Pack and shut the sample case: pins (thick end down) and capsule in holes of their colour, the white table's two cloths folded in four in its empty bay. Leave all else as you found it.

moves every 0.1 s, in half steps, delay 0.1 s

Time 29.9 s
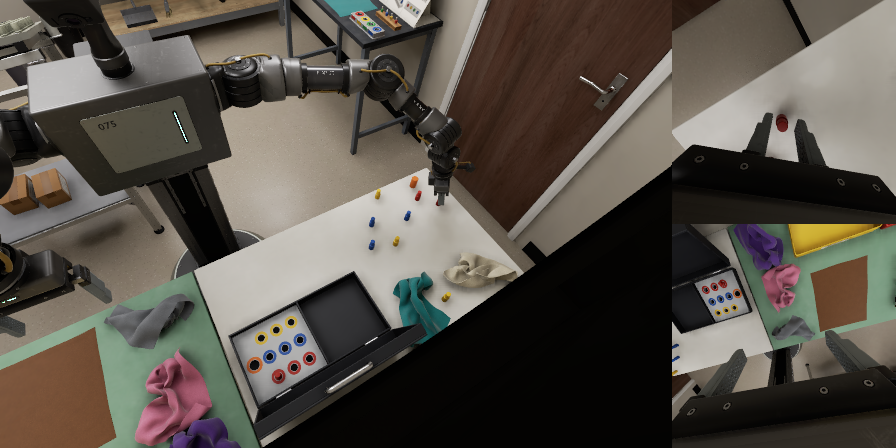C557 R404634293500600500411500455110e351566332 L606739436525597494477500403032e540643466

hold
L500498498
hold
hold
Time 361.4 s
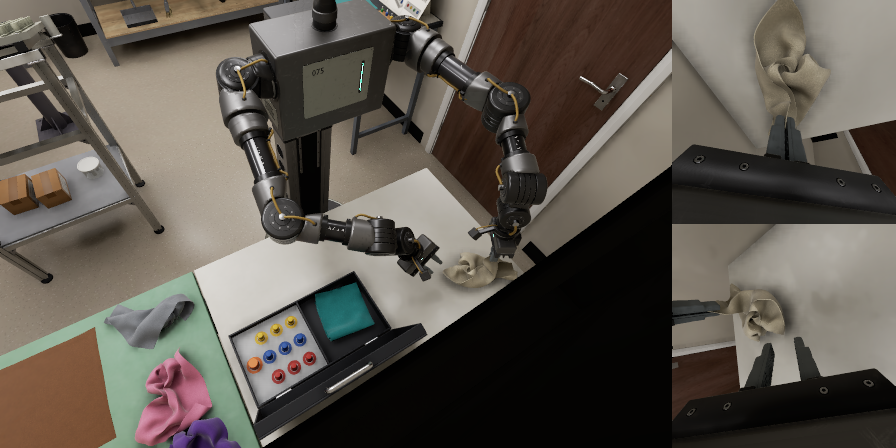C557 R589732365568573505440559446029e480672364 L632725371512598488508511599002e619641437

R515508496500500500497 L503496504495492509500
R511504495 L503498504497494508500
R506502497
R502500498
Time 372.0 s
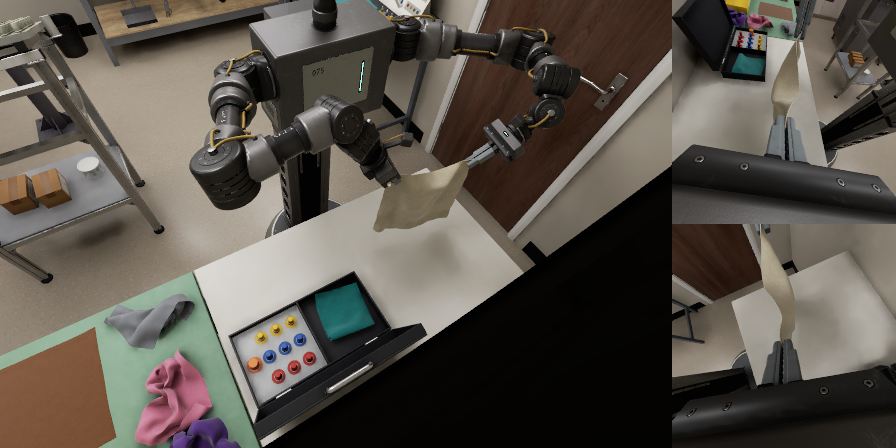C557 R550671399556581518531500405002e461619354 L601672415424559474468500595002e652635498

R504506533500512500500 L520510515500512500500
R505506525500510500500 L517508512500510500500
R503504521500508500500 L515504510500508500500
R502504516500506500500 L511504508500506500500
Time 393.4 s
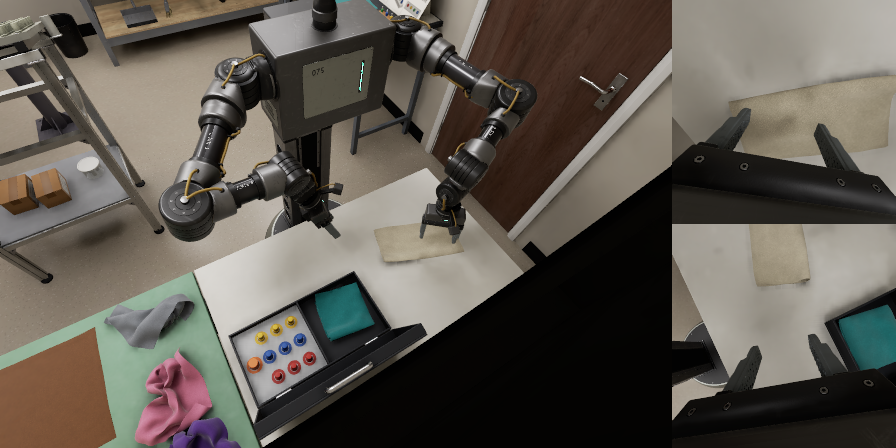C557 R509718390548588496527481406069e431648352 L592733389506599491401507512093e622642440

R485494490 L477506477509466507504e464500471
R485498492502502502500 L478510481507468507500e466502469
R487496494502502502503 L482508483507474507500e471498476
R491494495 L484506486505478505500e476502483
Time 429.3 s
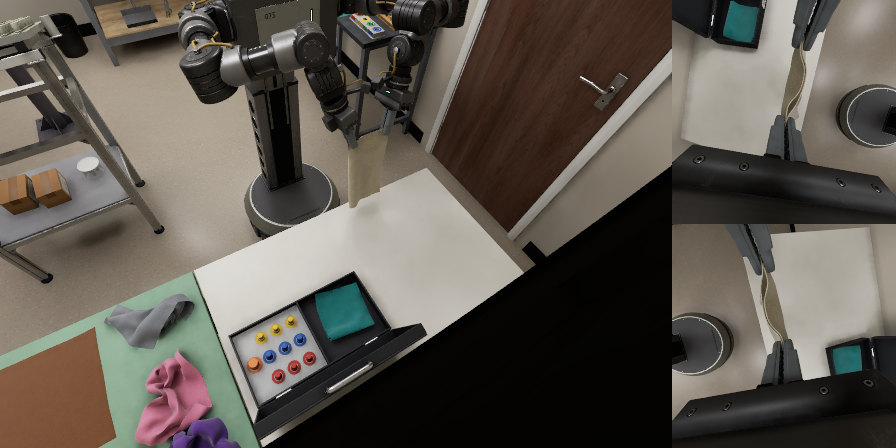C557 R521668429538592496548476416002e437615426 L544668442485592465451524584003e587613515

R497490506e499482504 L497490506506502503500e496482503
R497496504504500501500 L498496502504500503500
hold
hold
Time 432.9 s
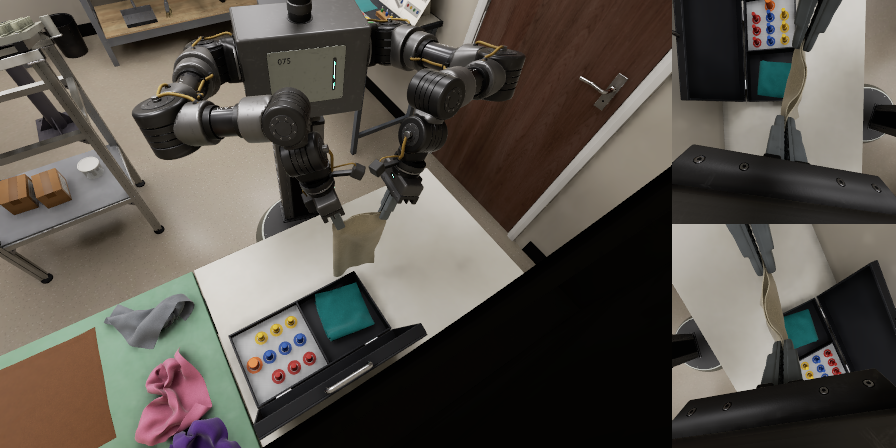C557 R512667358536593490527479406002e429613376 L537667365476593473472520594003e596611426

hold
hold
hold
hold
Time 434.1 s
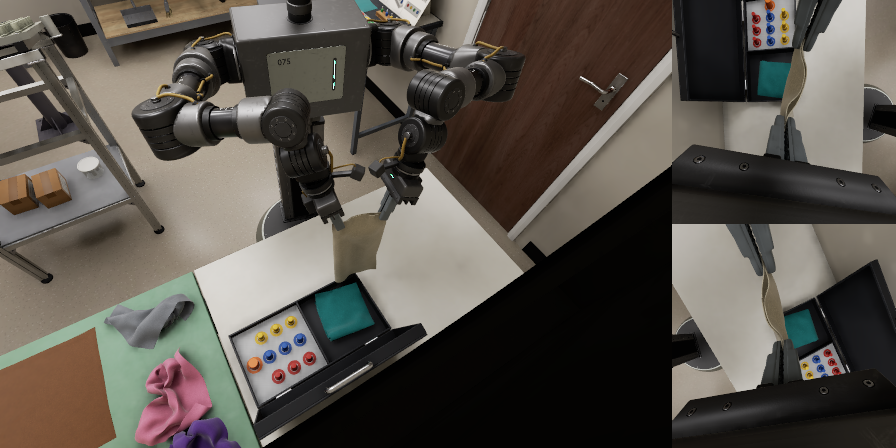C557 R512667358536593490527479406002e429613376 L537667365476593473472520594003e596611426

hold
hold
hold
hold
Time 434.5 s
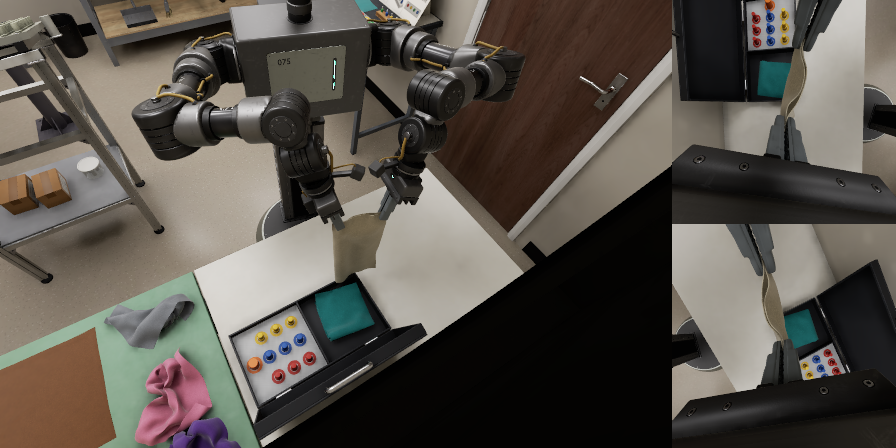C557 R512667358536593490527479406002e429613376 L537667365476593473472521594003e596611426

hold
hold
hold
hold
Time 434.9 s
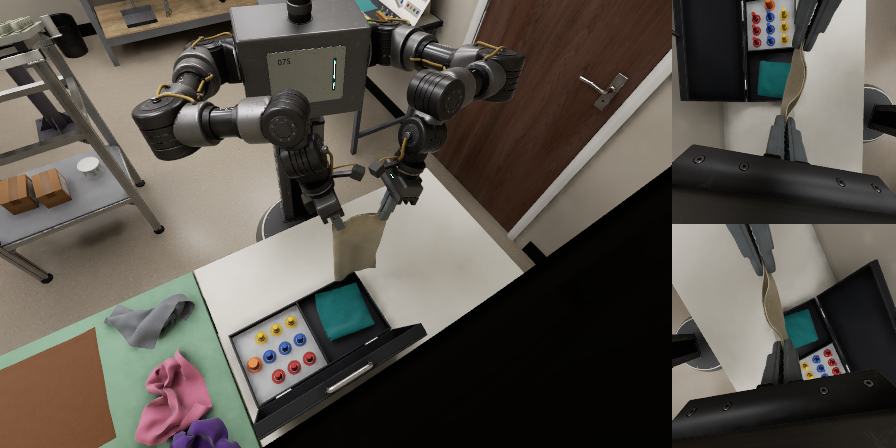C557 R512667358536593490527479406002e429613376 L537667365476593473472520594003e596611426

hold
hold
hold
hold
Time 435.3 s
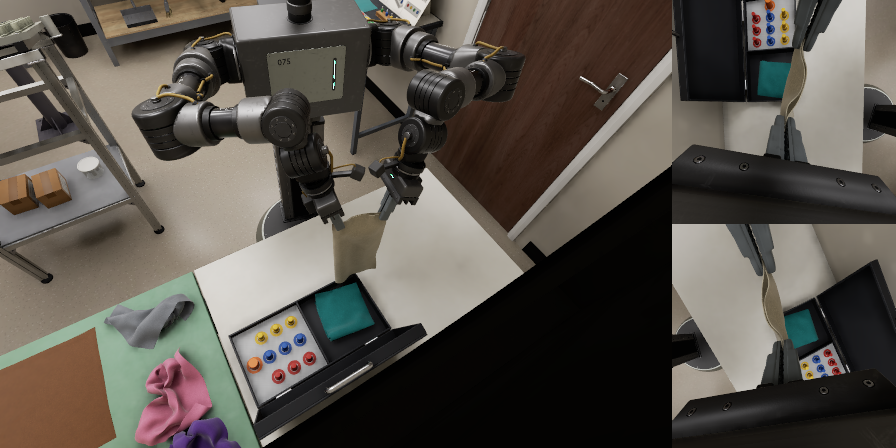C557 R512667358536593490527479406002e429613376 L537667365476593473472520594003e596611426

hold
hold
hold
hold
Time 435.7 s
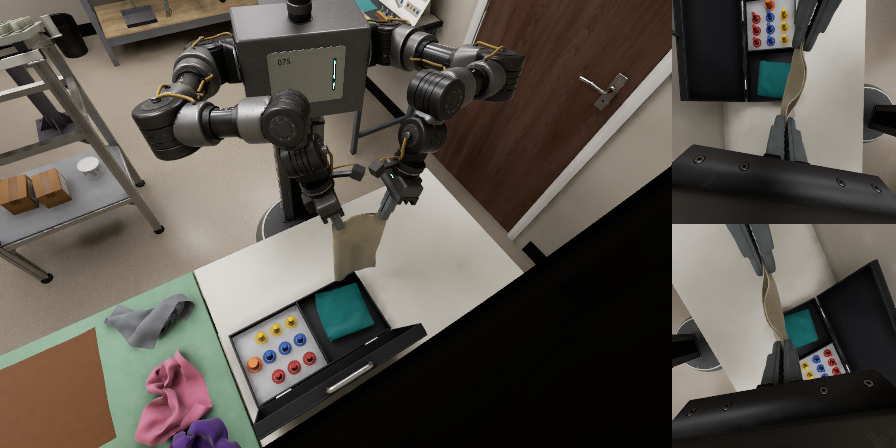C557 R512667358536593490527479406002e429613376 L537667365476593473472520594003e596611426

hold
hold
hold
hold
R492500499500498500500 L492500501500498500500
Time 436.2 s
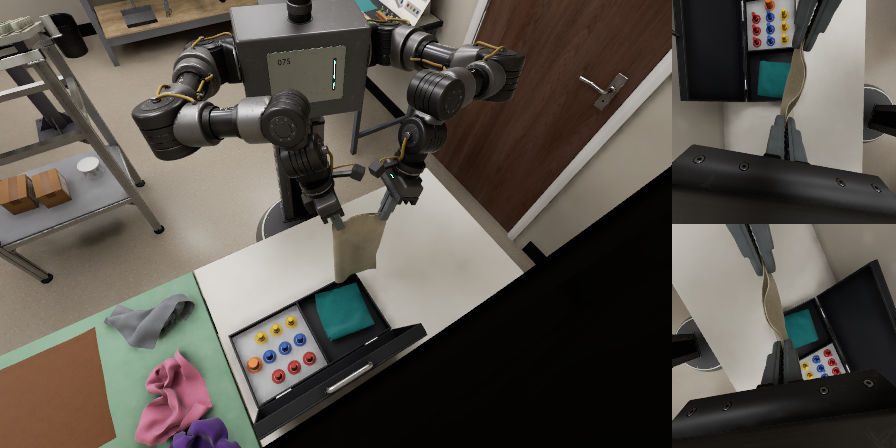C557 R512667358536593490527479406002e429613376 L537667365476593473472520594003e596611426

R484502496500494500500e484492502 L482502500500496500500e488488496
R475502493500492500500e471484502 L470502498500492500500e478478495
R465502489502490500500e465478505 L462502499500490500500e473472494
R461504489502488500500e463480505 L456504500502488500500e467472492
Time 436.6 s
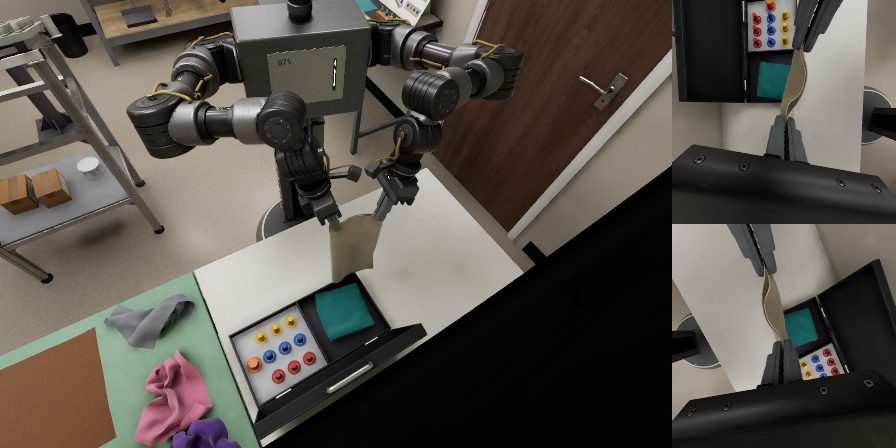C557 R508668357536593492532480407002e425610376 L532668365477593471468520592003e593607425

R461504487502486500500e463480507 L458504500502488500500e465472491
R463504489502486500500e465480507 L458504498502488500500e463474491
R465504489500488500500e469488506 L462504499500488500500e465484489
R463508489500488502500 L460508499500486500500e465492487
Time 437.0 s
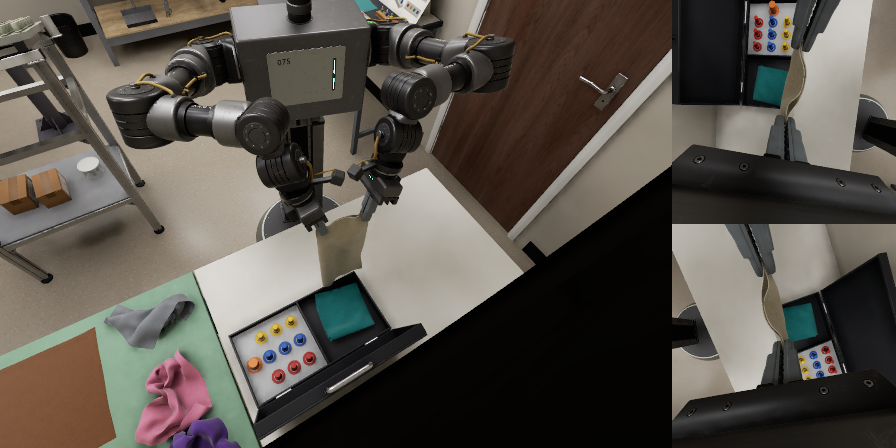C557 R501668355536593496539481410002e417607378 L524668365479593471461519590003e585603423

R463510487502488502500 L460510499500488502500e465490487
R467518488502488500500 L466518499502490502500e467490490
R473528490502490500500 L472526498502492502500e473500488
R481534491502494502500 L480532497502494500500
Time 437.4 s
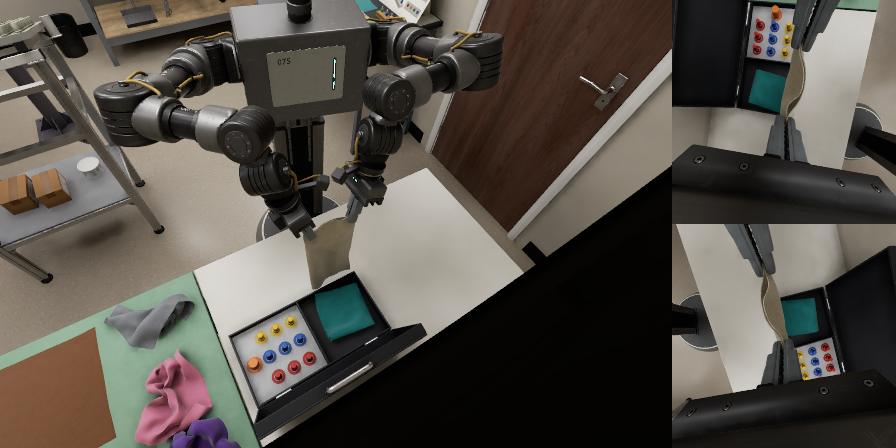C557 R494672352536593500547481414002e412609377 L516672364481593470453518586003e579601421

R489532490502496502500 L487532494502496500500
R500528486 L498528488502496502500
R507520479500498500500 L507522479
R514514474 L514514474
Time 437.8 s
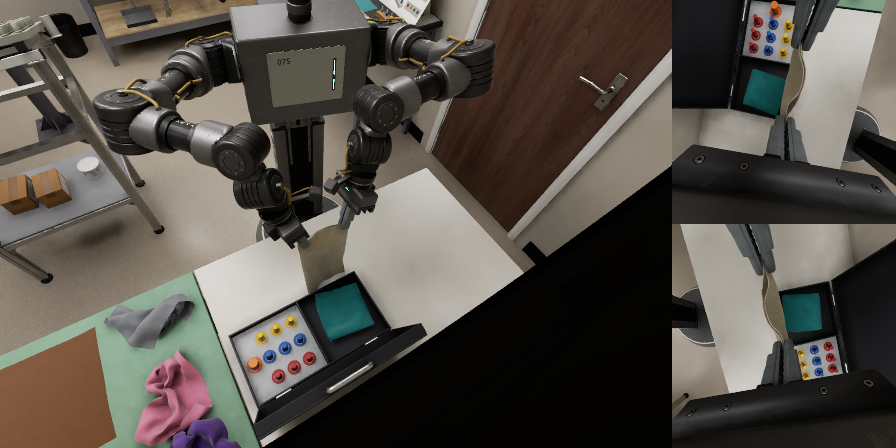C557 R492677350535594501549483415002e413612376 L515677363481594470451517585003e577605418

R516510472 L516508472
R518506470 L516506470
R518506470 L518508470
R518508468 L518508470
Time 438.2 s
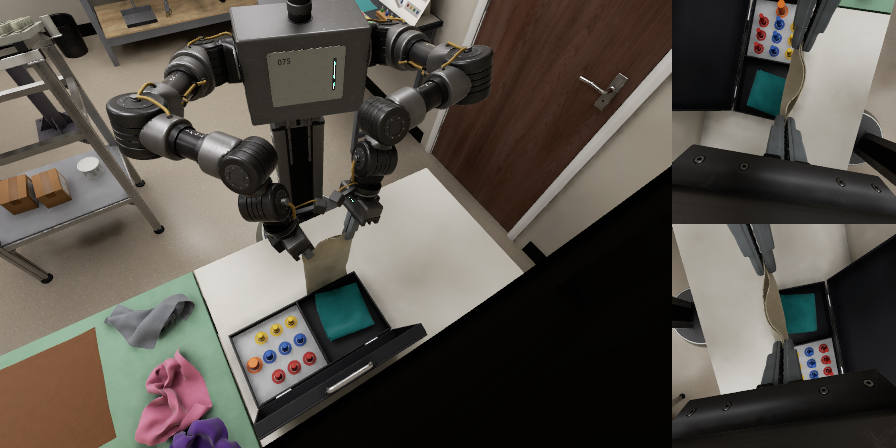C557 R496679344535594502549483415002e420613376 L518679357481594470451517585003e576607417

R518512470 L520510468
R518514470 L518514470498498498500
R516518472498500500500 L516518472
R518520472 L516522474
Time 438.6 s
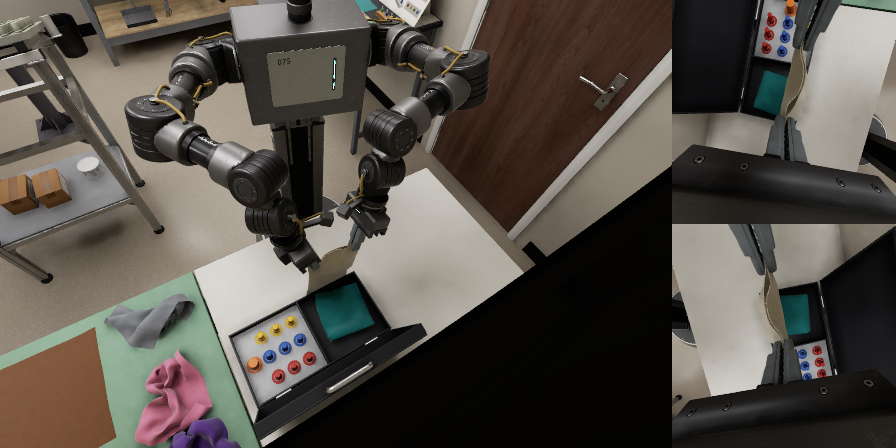C557 R499682338535594501549483415002e427614375 L522682351482594470450518585003e575610416

R516522474 L516524474498500500500
R518524474498500500500 L518524474
R516524474496500497500 L516522472496500499500
R516524474 L516522474
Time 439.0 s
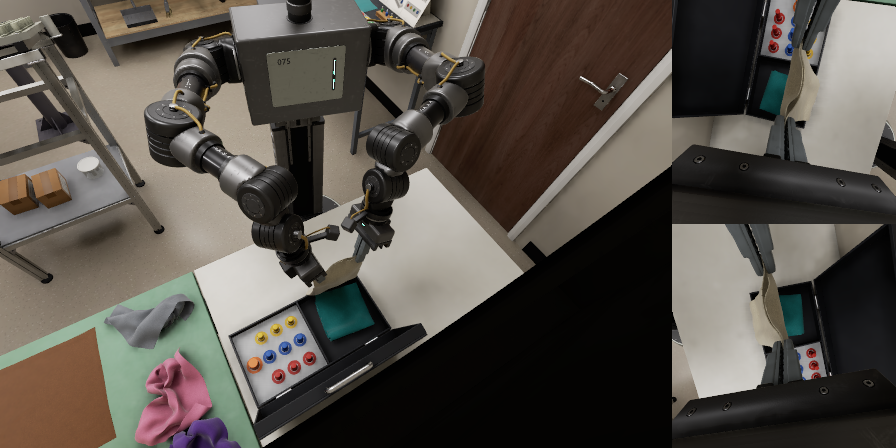C557 R503686332536593500549482415002e433618375 L525686345482593469450519585003e574613415

R514522474 L515522476498500498500
R513518480498500500500 L513518480498500498500
R510514483 L508514483
L503508490
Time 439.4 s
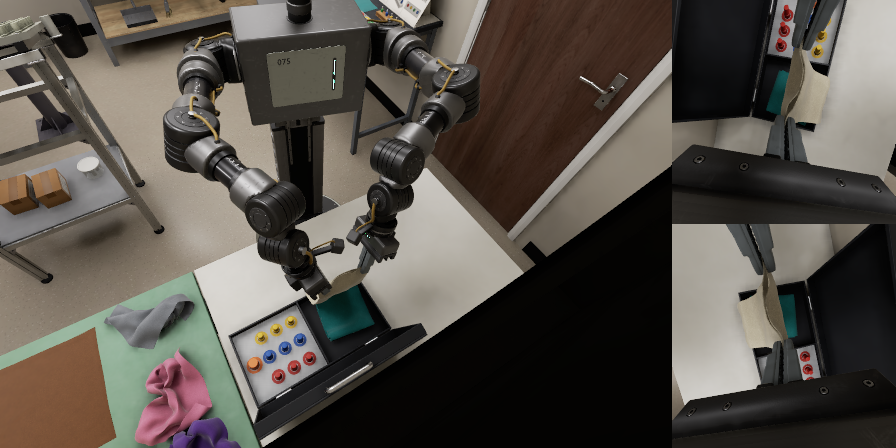C557 R505691327537593499549480415002e439621375 L528691340483593468451520585003e573616413

L500502498
hold
hold
R500500500
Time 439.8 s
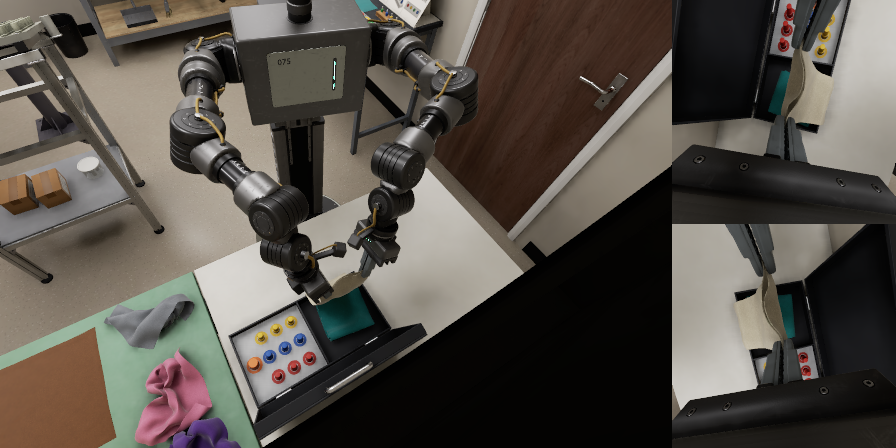C557 R506691327537593499549480415002e440621376 L528691340483593468451521585003e573617413

hold
hold
hold
hold
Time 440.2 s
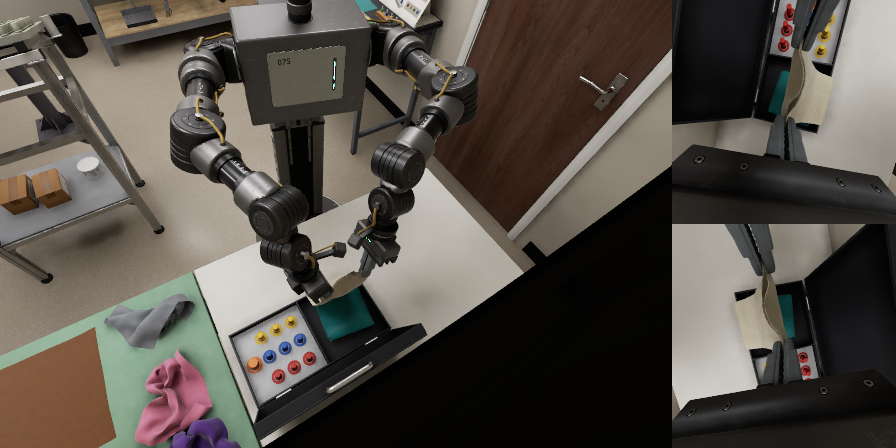C557 R506691326537593499549480415002e440621376 L528691340483593468451521585003e573617413

R503500496498500500500 L503500494
R507502491 L508502489498500500500
R510506485498500498500 L510506485
R510506483498500498500 L510506485498500498500
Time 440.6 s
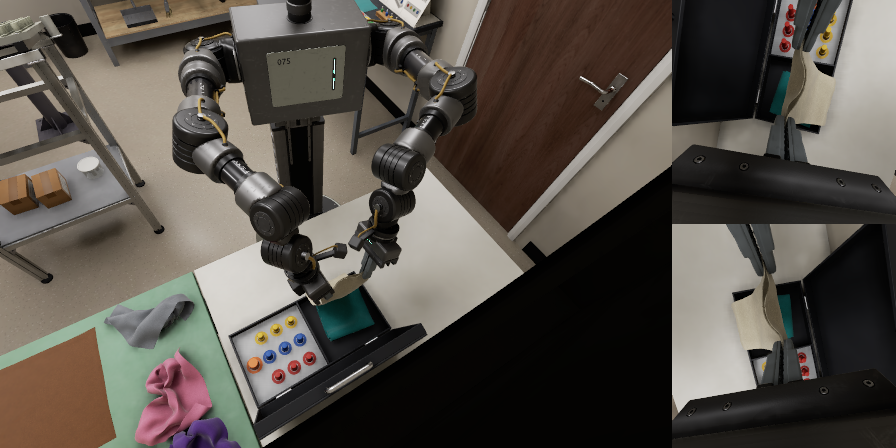C557 R507692324537593498549478415002e442622376 L530692337483593467451521584003e572617413

R510504483 L510506483498500498500
R510504485496500499500 L510504485496500497500
R510506485 L510504485
R512506485496500499500 L510504485496500499500
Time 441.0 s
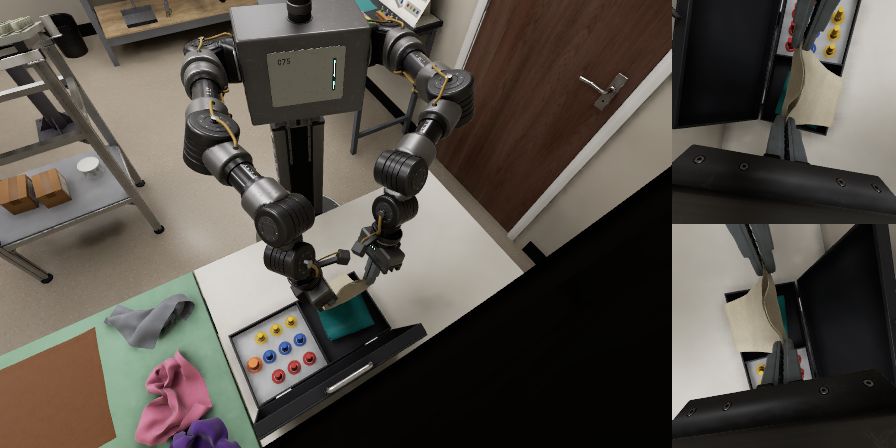C557 R509693322538592496549477416002e447623377 L531693335485593466451523584003e571619412

R512506483 L510506483
R510506483498500498500 L512506483498500498500e490498499
R508504483498500498500 L510504485498498498500
R508502487 L508502487
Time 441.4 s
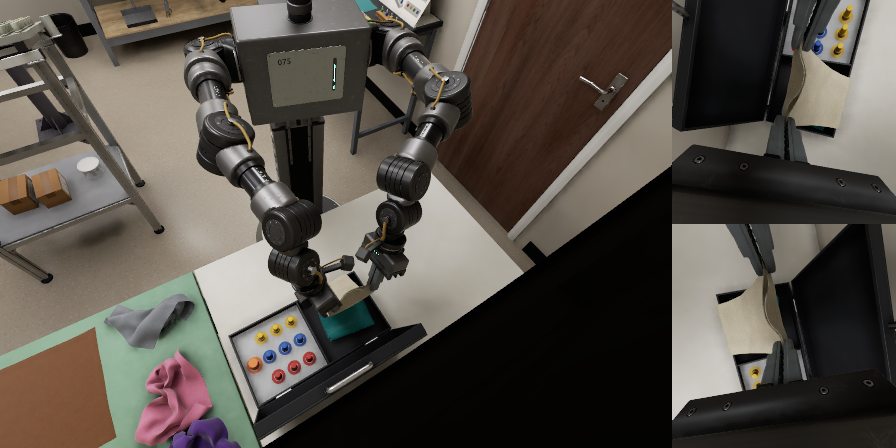C557 R511694318539592495548475416002e453626378 L534694331485592464452525584003e569619412

R505500493498500500500 L503502492498500500500
hold
hold
R500500502 L502498502
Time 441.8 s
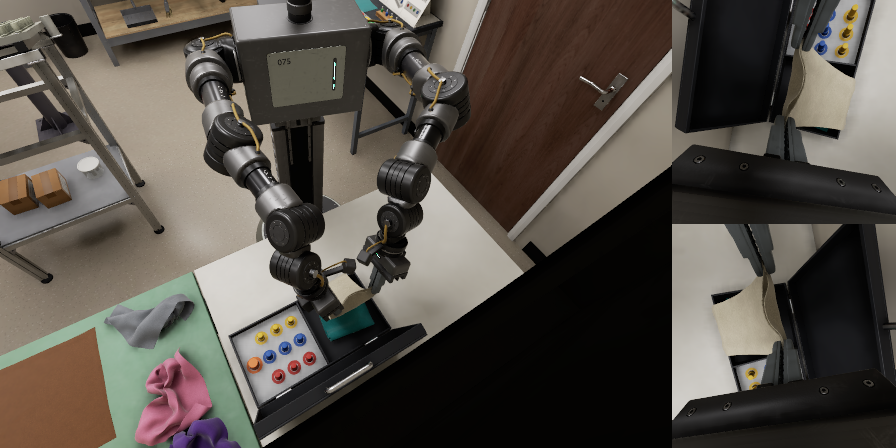C557 R512694317539592495548475416002e455626379 L534694330486592464452526584003e569619412

hold
hold
R500500500 L498500500
hold
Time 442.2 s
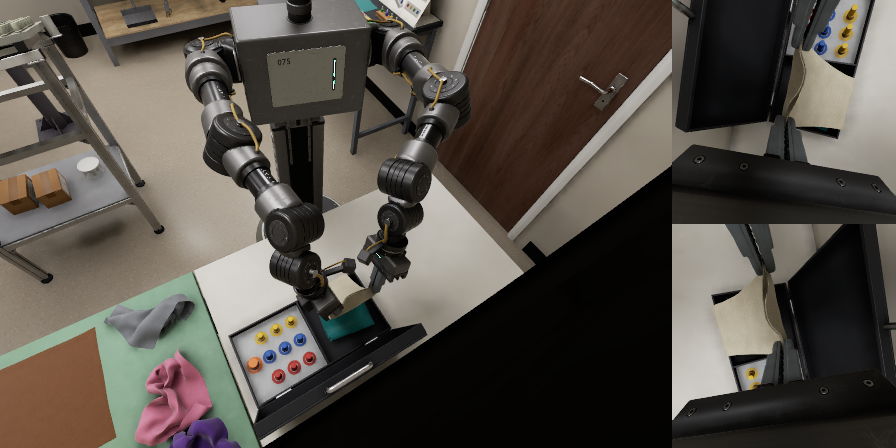C557 R512694317539592495548475416002e455626379 L534694330486592463452526584003e569619412

hold
L500500500
hold
R503502496498498498500 L503502496498500500500
R505506493496498497500 L505506493496500497500
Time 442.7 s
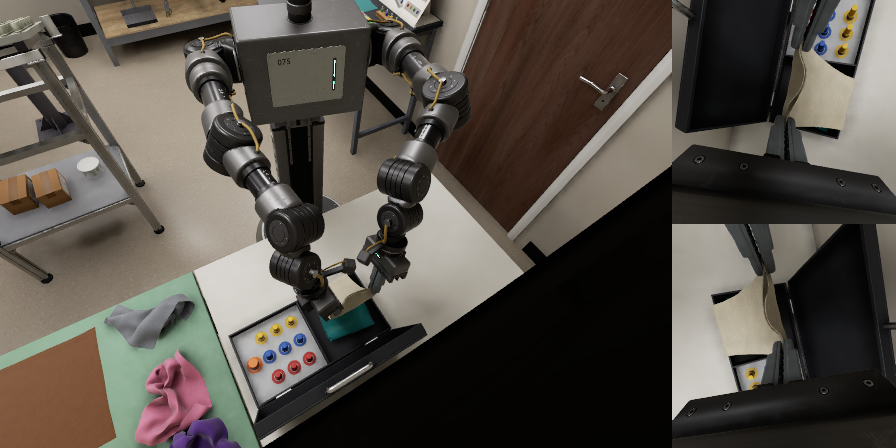C557 R512695317540592494549474417002e455627379 L534695330486592463452526584003e569620412

R506508489494500497500 L508510489494498497500
R508508487492500497500 L506510487495498495500
R506508487492500497500 L508510487495500495500
R506510487494500497500 L508508487493500495500
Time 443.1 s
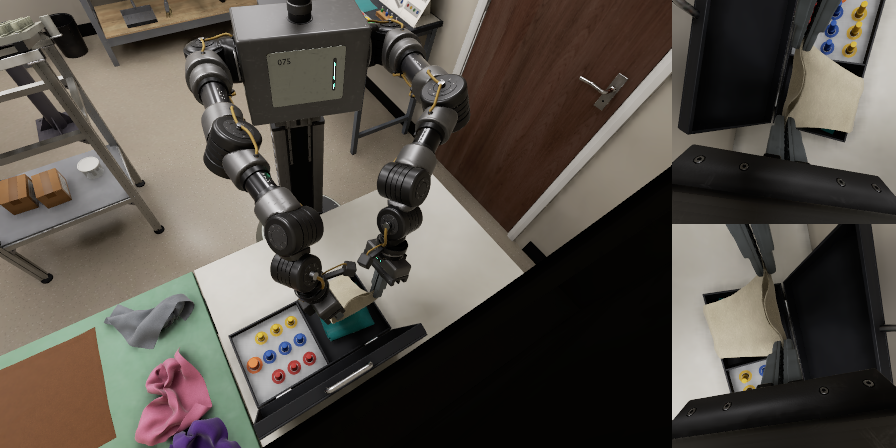C557 R513696315541591491548470418002e455628379 L535697328488591460452530583003e568621411

R508510489495500495500 L508508489492500497500
R510510489495500495500 L508508489494500497500
R508510487492500497500 L508510489494500497500
R508508487492500497500 L508510489494500497500
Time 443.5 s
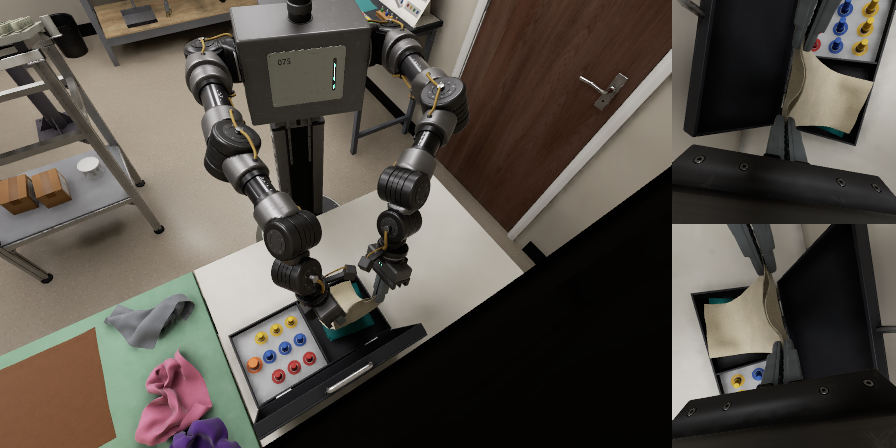C557 R515699312543589486547465419002e454631378 L537699325490589456453535581003e568623411

R506508487492500497500 L506510489492500497500
R506508489495500495500 L508508487492500497500
R508510489495500495500 L508508487495500495500
R508510487494500497500 L508508487495500495500
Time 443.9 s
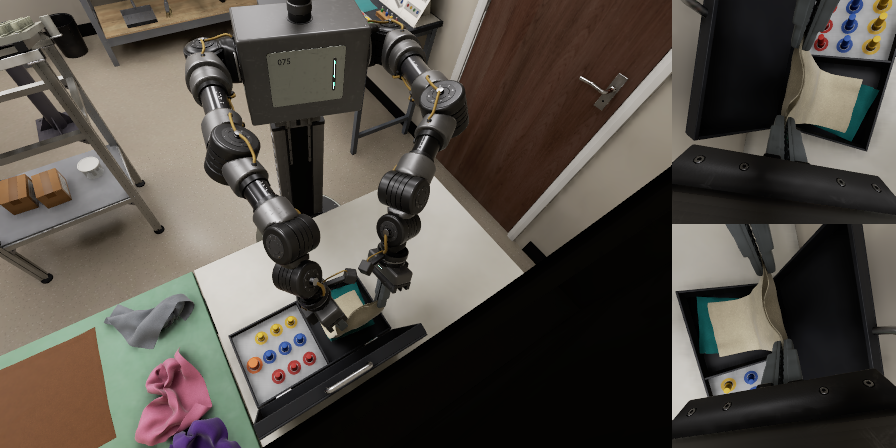C557 R516701310546587483546460421002e454633378 L539700322493588452454540580003e569625411

R508510487494500497500 L506510489494500497500
R508508487494500497500 L506510489492500497500
R508508489493500495500 L508510489492500497500
R508508489493500495500 L508508489494500497500
